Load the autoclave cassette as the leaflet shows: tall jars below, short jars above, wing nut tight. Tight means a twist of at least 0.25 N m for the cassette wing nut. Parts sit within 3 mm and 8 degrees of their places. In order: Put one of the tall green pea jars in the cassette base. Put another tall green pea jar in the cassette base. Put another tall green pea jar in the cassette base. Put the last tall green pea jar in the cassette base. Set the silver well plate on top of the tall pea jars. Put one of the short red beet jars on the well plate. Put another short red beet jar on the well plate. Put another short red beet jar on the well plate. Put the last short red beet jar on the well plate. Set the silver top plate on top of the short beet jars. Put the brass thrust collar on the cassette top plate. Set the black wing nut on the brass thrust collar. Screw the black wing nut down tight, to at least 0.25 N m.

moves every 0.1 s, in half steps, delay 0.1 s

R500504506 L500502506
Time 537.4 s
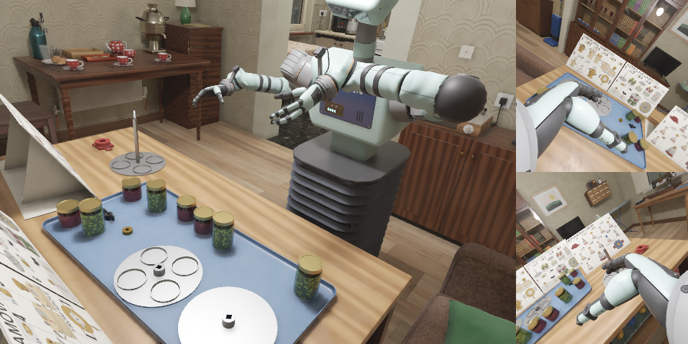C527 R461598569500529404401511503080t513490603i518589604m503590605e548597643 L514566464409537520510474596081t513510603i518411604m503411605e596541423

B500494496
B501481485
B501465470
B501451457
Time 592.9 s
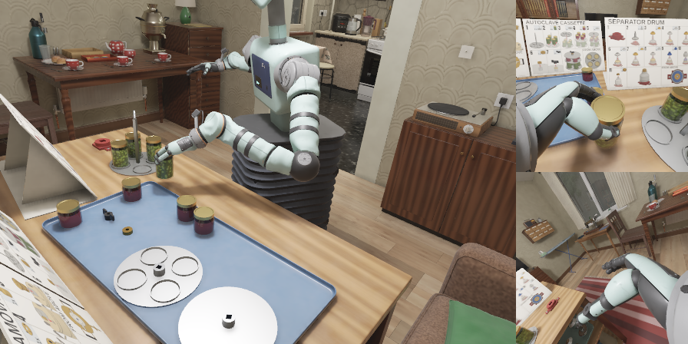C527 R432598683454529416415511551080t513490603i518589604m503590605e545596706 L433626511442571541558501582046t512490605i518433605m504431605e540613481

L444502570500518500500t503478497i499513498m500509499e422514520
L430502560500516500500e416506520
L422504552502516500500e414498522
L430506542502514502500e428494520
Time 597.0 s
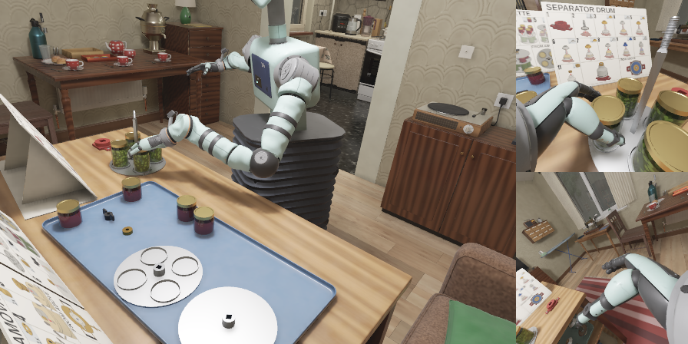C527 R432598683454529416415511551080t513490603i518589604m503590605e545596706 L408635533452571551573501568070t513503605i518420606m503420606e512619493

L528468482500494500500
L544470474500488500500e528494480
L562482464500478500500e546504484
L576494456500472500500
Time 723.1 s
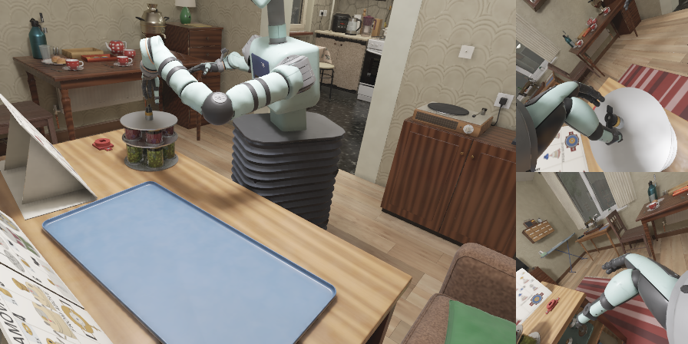C527 R432598683454529416415511551080t513490603i518589604m503590605e545596706 L415593555507600506562500421060t512497605i518425605m503424605e478580492

L554482488518474482500
L556482490520476482500
L554484490520478482500
L550486490518478484500
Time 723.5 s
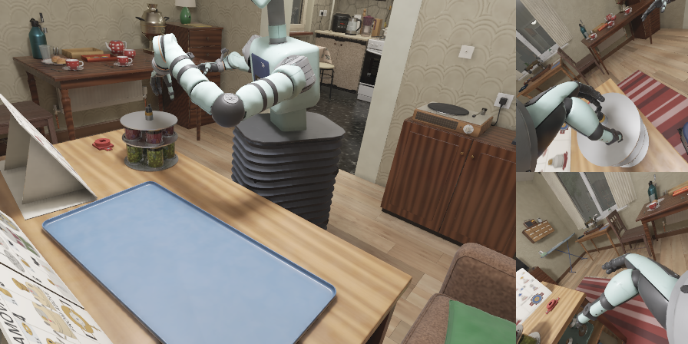C527 R432598683454529416415511551080t513490603i518589604m503590605e545596706 L427588553518596521576500435060t512497605i518425605m503424605e486578483

L540488492516482488500
L532490494512488492500
L518496496506494494500
hold
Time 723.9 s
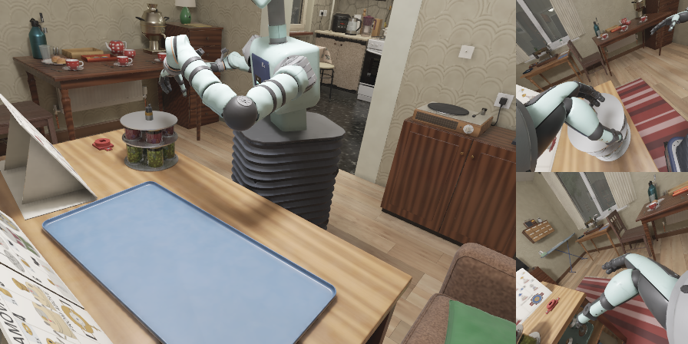C527 R432598683454529416415511551080t513490603i518589604m503590605e545596706 L436585552522591535584500446060t512497605i518425605m503424605e493577477

hold
hold
hold
hold
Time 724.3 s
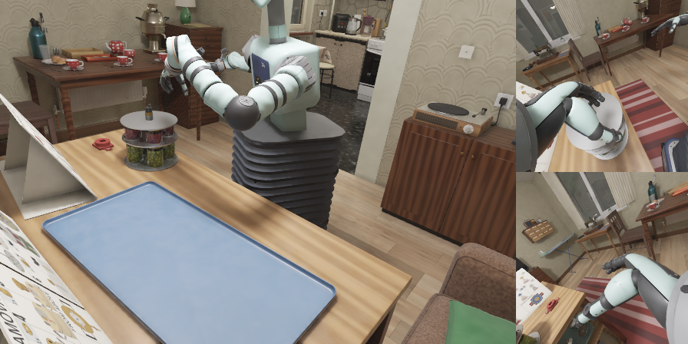C527 R432598683454529416415511551080t513490603i518589604m503590605e545596706 L436585552523591535585499447060t512497605i518425605m503424605e494577477

hold
hold
hold
hold
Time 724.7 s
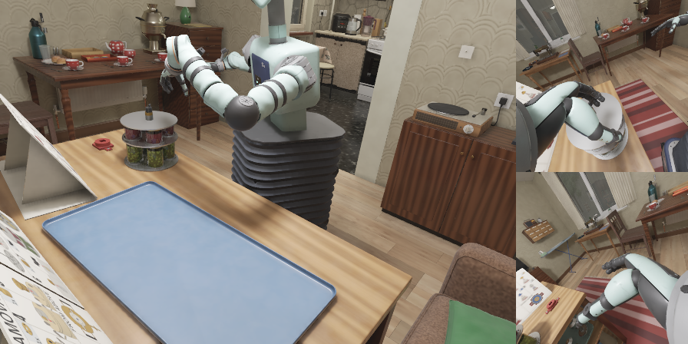C527 R432598683454529416415511551080t513490603i518589604m503590605e545596706 L436585552523591535585499447060t512497605i518425605m503424605e494577477

hold
hold
hold
hold
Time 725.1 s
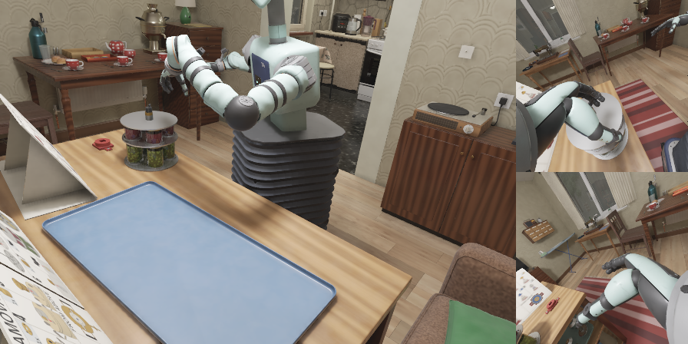C527 R432598683454529416415511551080t513490603i518589604m503590605e545596706 L436585552523591535585499447060t512497605i518425605m503424605e494577477

done
